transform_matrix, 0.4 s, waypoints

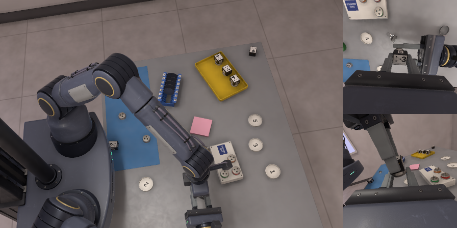R 462 -106 151, 0 100 1, 97 0 -24, 31. L 461 -114 184, 1 -2 -100, -1 -100 2, 34. Base. Camera 407 -465 1326, 0 49 -87, 99 -13 -7
right matrix: 0.243 0.970 -0.003 0.462 -0.006 0.005 1.000 -0.106 0.970 -0.243 0.007 0.151; gripper: 0.031
left matrix: 1.000 -0.006 0.010 0.461 -0.006 -1.000 -0.019 -0.114 0.010 0.019 -1.000 0.184; gripper: 0.034
base: 0.000 0.000 0.000

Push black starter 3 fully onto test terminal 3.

right matrix: 0.246 0.969 -0.003 0.462 0.001 0.003 1.000 -0.106 0.969 -0.246 -0.001 0.147; gripper: 0.046
left matrix: 1.000 -0.003 0.010 0.461 -0.003 -1.000 -0.028 -0.114 0.010 0.028 -1.000 0.186; gripper: 0.018
